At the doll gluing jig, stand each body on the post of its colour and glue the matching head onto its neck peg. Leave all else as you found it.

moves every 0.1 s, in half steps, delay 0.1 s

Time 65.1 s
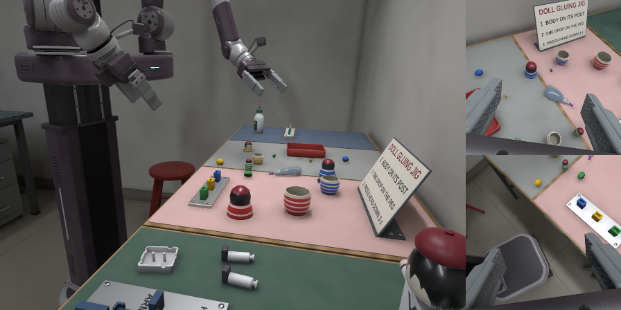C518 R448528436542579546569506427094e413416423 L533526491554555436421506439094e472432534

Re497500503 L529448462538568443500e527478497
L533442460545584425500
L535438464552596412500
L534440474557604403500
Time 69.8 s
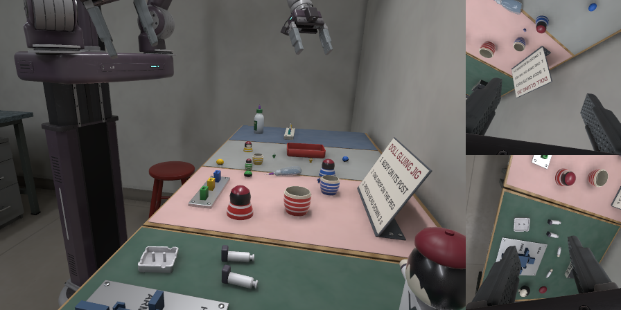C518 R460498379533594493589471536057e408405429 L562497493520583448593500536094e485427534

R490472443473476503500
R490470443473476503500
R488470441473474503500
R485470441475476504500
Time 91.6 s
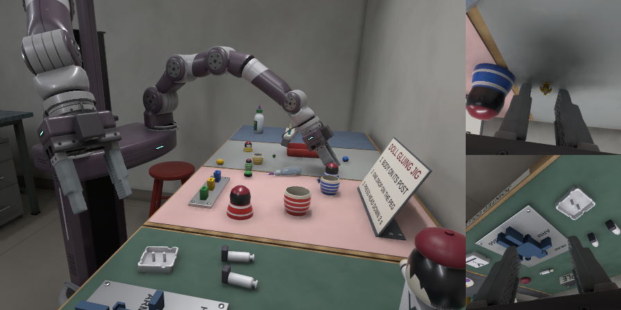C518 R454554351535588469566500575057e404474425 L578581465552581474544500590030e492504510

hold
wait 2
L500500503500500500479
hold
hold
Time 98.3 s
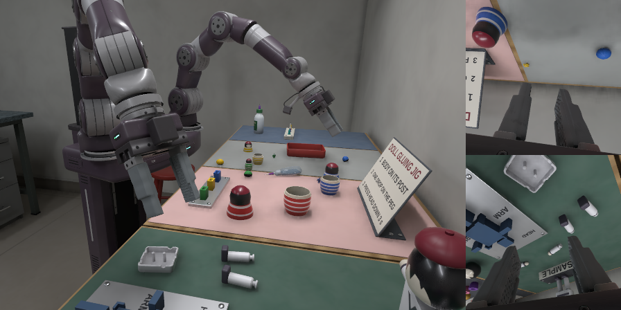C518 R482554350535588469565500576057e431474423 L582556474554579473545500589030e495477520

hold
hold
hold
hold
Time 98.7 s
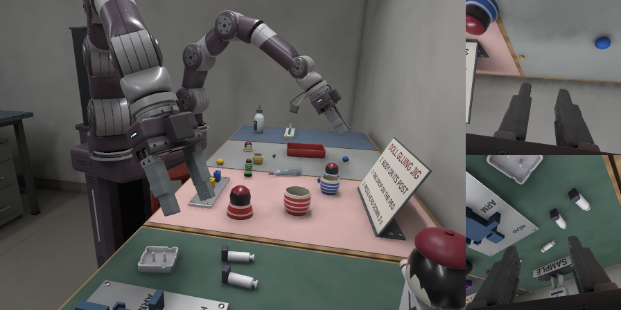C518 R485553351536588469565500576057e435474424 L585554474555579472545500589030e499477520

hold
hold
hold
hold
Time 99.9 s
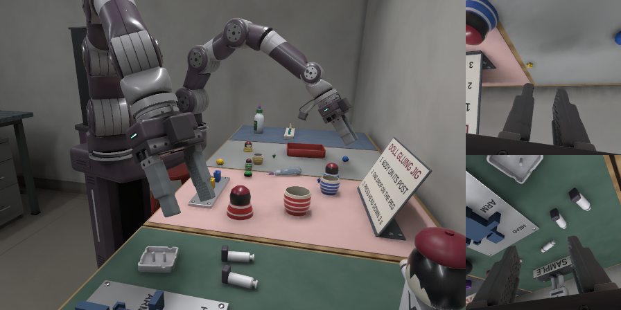C518 R486554350536588469565500576057e435474423 L590562467547581466560499580025e507484516

L525540460503532503500
L521534465503528503500
L517528472503522503500
L513520479501516501500
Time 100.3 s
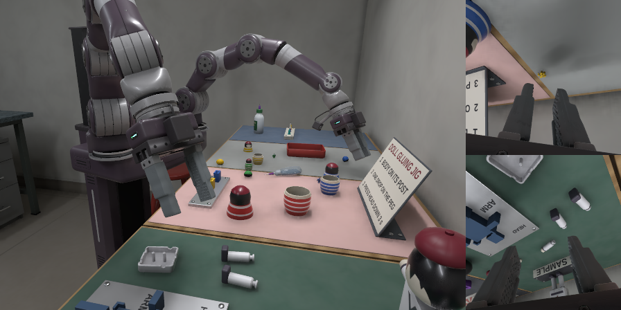C518 R486554350536588469565500576057e435474423 L596571459535584459576500565025e518495512

L509514487500512500500
L504506496
L500502500
hold
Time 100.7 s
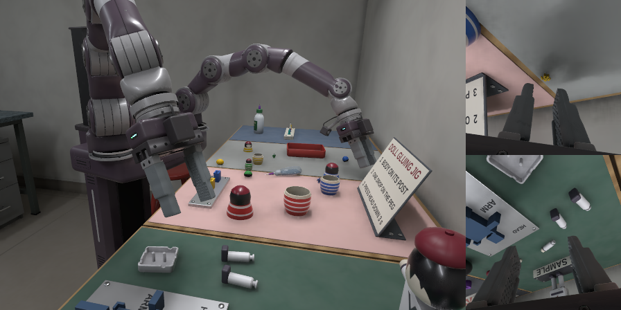C518 R486554350536588469565500576057e435474423 L598575455530585457582500557025e522501510

hold
L505508494499504501500
L511518488499508501500
L511524488
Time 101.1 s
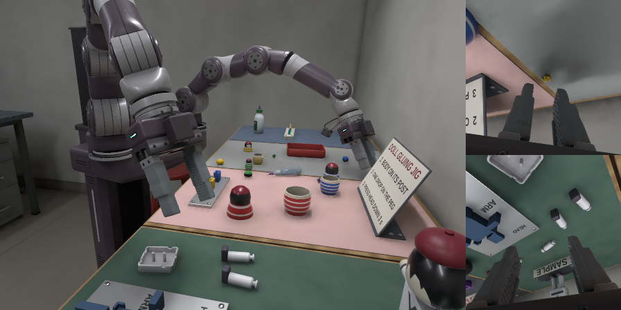C518 R486554350536588469565500576057e435474423 L599576454529585456583500555025e523503509

L508522491
L505516491
L503512494
L503510497
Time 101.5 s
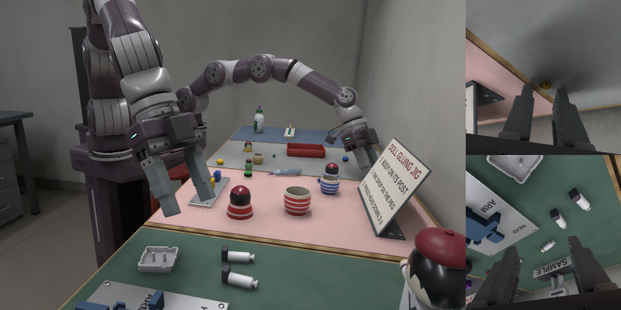C518 R486554350536588469565500576057e435474423 L601581451528585455584501554025e526509508

L500508500
L500504500
hold
hold
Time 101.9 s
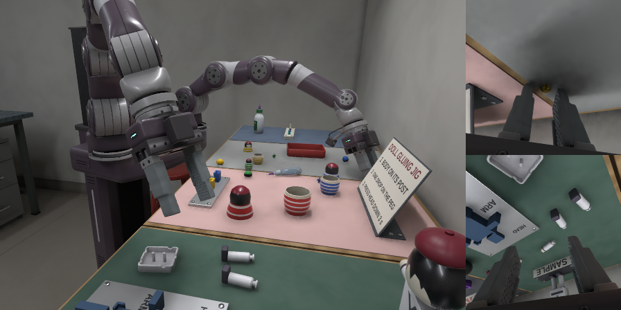C518 R486554350536588469565500576057e435474423 L601582451529585455584500554025e526510507

hold
L500500500
L500498500500500500497
L500496500
L499496501500500500497
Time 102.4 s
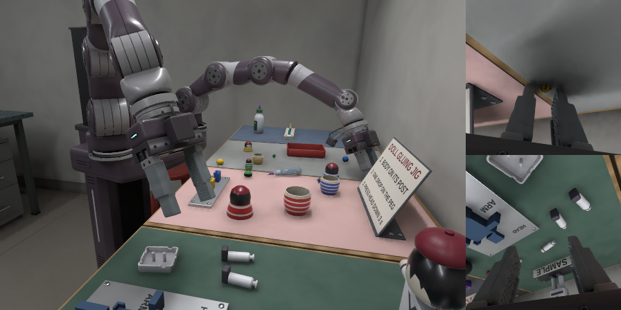C518 R486554350536588469565500576057e435474423 L601582451529585455584500554022e526511507

hold
L499498501500500500497
hold
L499498501500500500497
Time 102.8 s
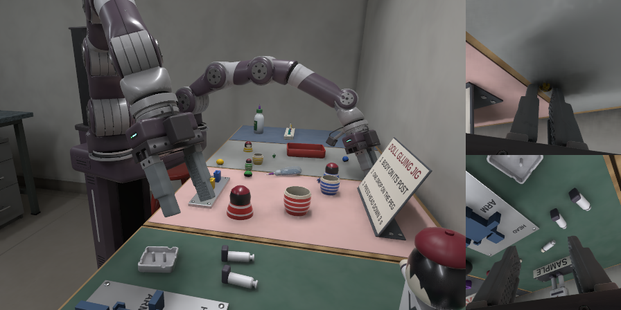C518 R486554350536588469565500576057e435474423 L601582451528585456584500554016e526510507

hold
L497498503499500499497
hold
L499498501500500500500
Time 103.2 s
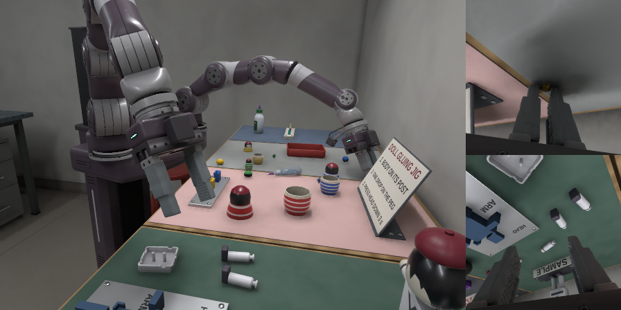C518 R486554350536588469565500576057e435474423 L601582451529585455584500554013e526510507

L499498501500500500496
L499498501500500500509
hold
hold
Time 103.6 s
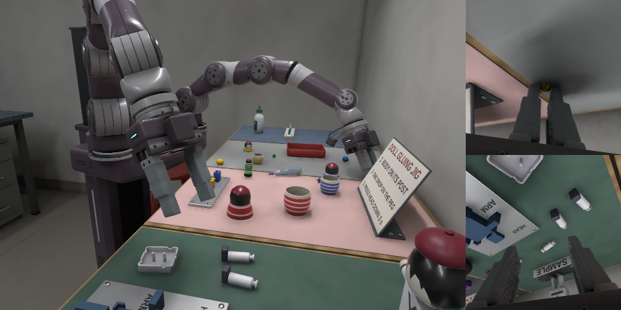C518 R486554350536588469565500576057e435474423 L601582451529585455584500554013e526510507

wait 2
R500498506499494501469 L497486503
R499498510496488504500 L493472502
R501500514495482506500 L485458502500502500500
R502500518493476507500 L472448502500506500500
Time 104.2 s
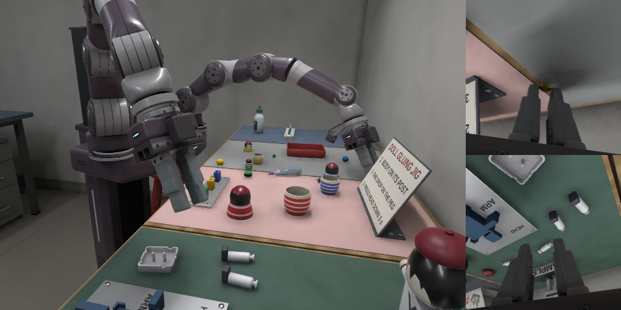C518 R486554351536588470560503580026e435474424 L600578451529585455584500554014e525508507

R503500521492472512500 L455438503500510500500
R503500521491468513500 L436434502500512500500
R503502524491466513500 L421442499500514503500
R503502524491466513500 L408454495500518503500
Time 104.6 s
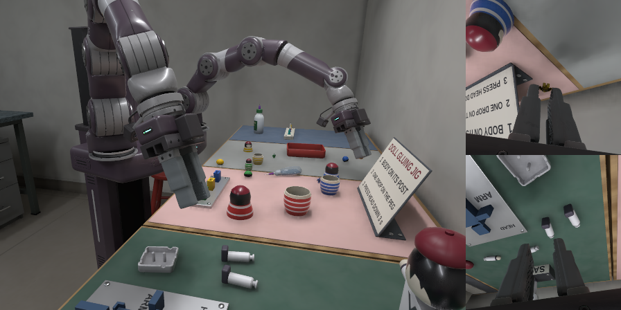C518 R487555356535590473540512591026e435473425 L589565451526584453588500548014e518496510

R503502524491466510500 L402470487501520501500
R503502524491466510500 L398484482501520501500
R504502522491468513500 L398496476500520503500
R504500522491468513500 L399506472499522501500
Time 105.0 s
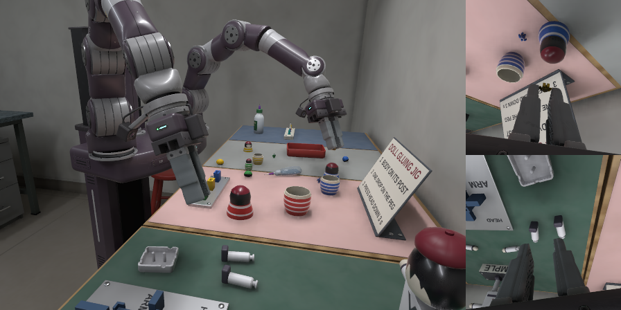C518 R488556361533591475513521597026e435473427 L568559448519585450593500536014e505484512

R503500524489466512500 L402514469500522500500
R503502524489466512500 L400518467501520501500
R503502524492466512500 L402524469500520503500
R504502522492466512500 L405530468499520501500
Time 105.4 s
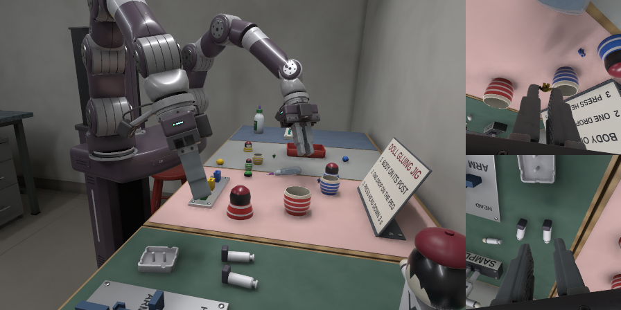C518 R488556365531592477486529595026e436472430 L547563441511585448598500521014e496480511

R503502524491466513500 L406532467500520500500
R503500524491468513500 L408532468500520500500
R503500524491468513500 L414530474499518501500
R503502524491466510500 L424528477499516501500
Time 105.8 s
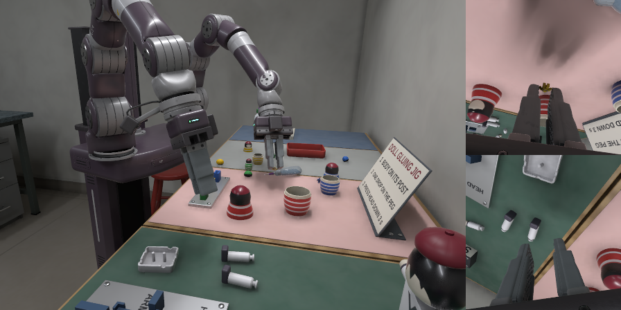C518 R489557370527594478459532586026e436471432 L526570433504585447600500507014e489481508

R504502522491466510500 L437530484499514501500
R504500522491466513500 L450530487500512500500
R503500524491466513500 L466528493
R503500524491468510500 L479528497500504500500
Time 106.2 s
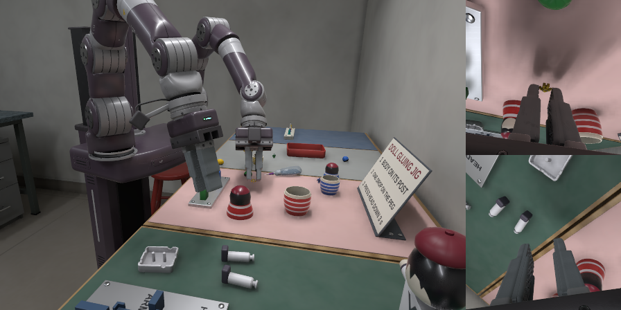C518 R490558375524595478435532569026e437471434 L514577430499585447600500497014e485483506

R503500521491472510500 L487520499499502501500
R504500517493476510500 L496512502
R502500513496482507500 L499504501
R499500510497488503500
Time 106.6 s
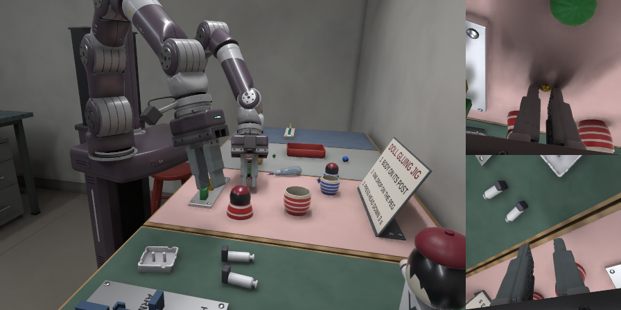C518 R491558378521595478420530552026e437470436 L512581429497585447600501496014e485486504

R499498507499494501500
L500498503
hold
hold
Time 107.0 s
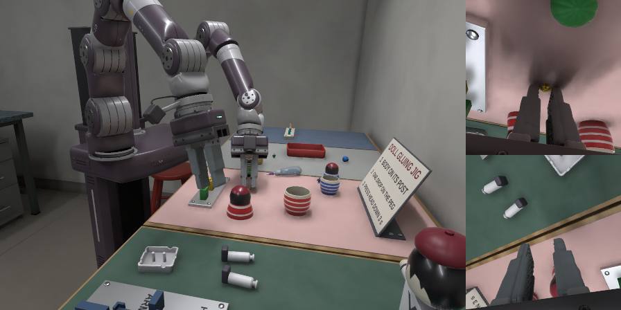C518 R491558379521595478418530549026e437470436 L512581429498585447600501496014e485486504

L499498501500500500511
R499498501
hold
hold
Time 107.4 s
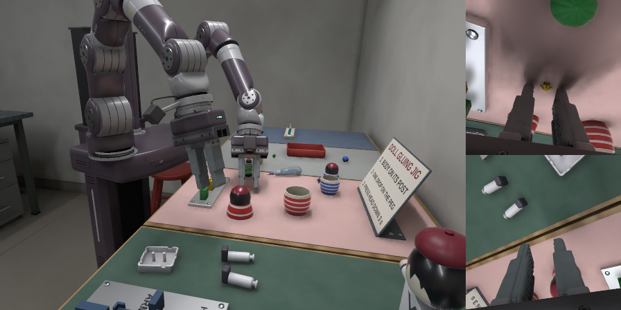C518 R491558379521595478418530549026e437470436 L512581429497585447600501496025e485486504

L500496503
L499486504
L502474507
L508462512500496500500
L518452516499492499528
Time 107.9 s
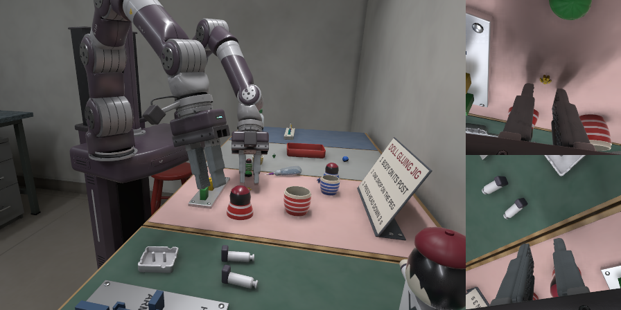C518 R491558379521595478418530549026e437470436 L512578430498585447600501497025e485484505

L537454522499482499500
R500498506 L555460525499472499500
R504498520500496500500 L564462528499468499500
R506498538500494503500 L566468532499466499500
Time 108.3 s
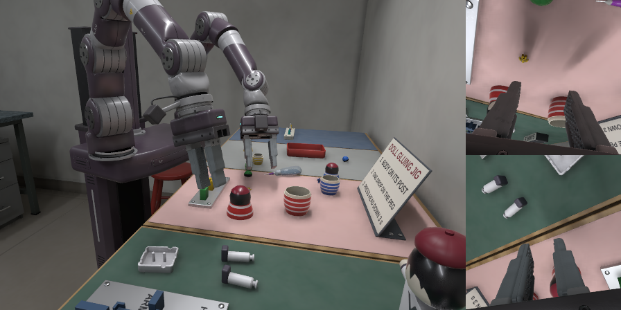C518 R491558380521595478418530548026e437470436 L522568435507584446599500513053e484479510

R510496557502492504500 L558478531499464499500
R514496574503490505500 L551488530497464500500
R518498588505488507500 L547494531497464500500
R521500599506484508500 L547496531499466499500
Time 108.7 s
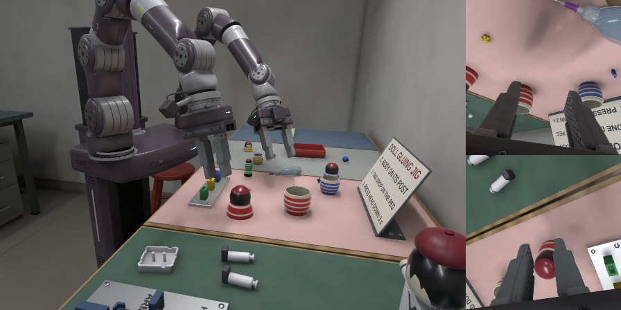C518 R494558393519596480414526543026e436469441 L534564441521583449592500539053e485475513

R527506602508480509500 L547498531500466497500
R534514597509478511500 L546498533499464499500
R543528590509474514500 L544498532499464499500
R548538581511470515500 L547498531497464497500
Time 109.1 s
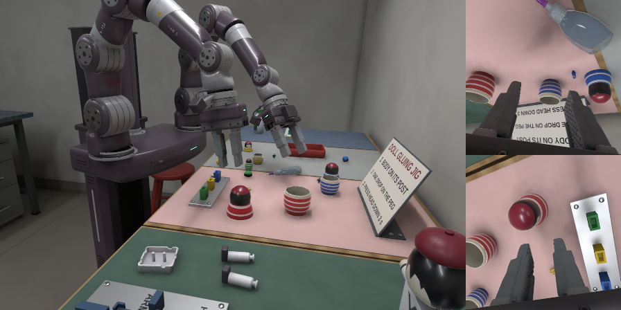C518 R501560414514598487406517531026e438468447 L545564448535583456579500562053e487473513

R543544566511472515500 L557502527497466497500
R534546549511474512500 L564506522499466499500
R523542534509478511500 L563510516499468499500
R515534522508482509500 L556510512499474499500
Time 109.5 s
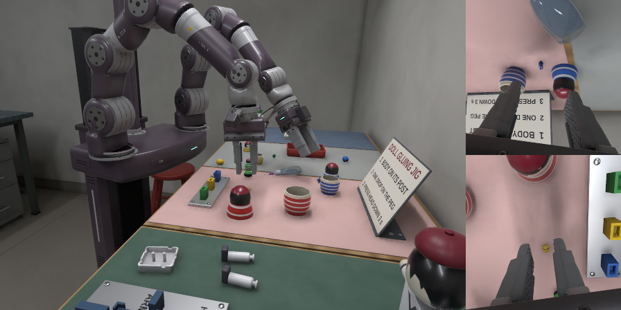C518 R510570427504600496401505512026e451474446 L557565453546581465561500580053e490475512

R509526514506486505500 L543508509499480499500
R506516508503490503500 L532504507499486499500
R502506504 L516500503
L503498503
